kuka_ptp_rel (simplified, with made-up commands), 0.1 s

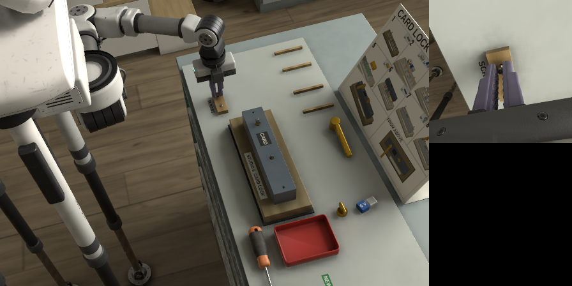R joints -98 84 92 131 95 93 57, 542 196 896, -1 1 -100, 100 0 -1, 8. Torso joints 663. Base. Camera 374 -911 2013, 8 64 -77, 97 -24 -10

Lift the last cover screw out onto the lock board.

PTP_REL {A1 0.01, A2 -0.07, A3 0.15, A4 0.05, A5 0.14, A6 -0.06, A7 -0.07}
GRIP(0.0)
